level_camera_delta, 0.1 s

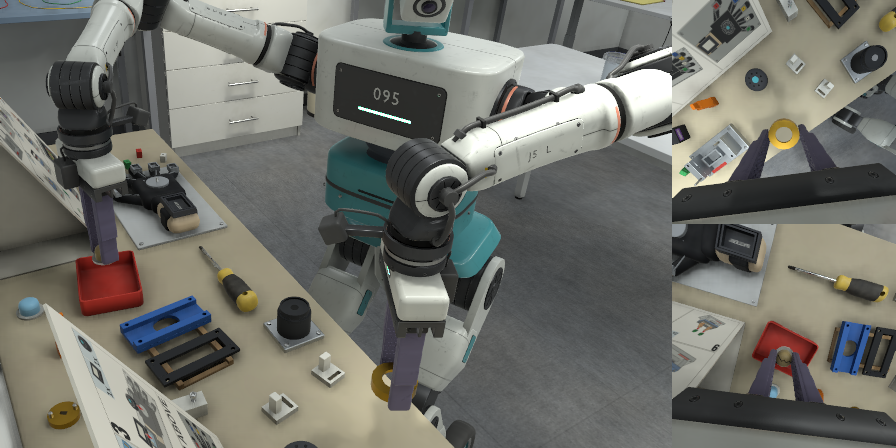R -319 541 784, 0 100 0, 66 0 -75, 27. L 103 512 514, 0 100 0, -7 0 100, 53. Base. Camera 616, 3 52 86, 100 -7 0

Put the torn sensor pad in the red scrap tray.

R498513500500500500496 L500500500500500500490 B500500500
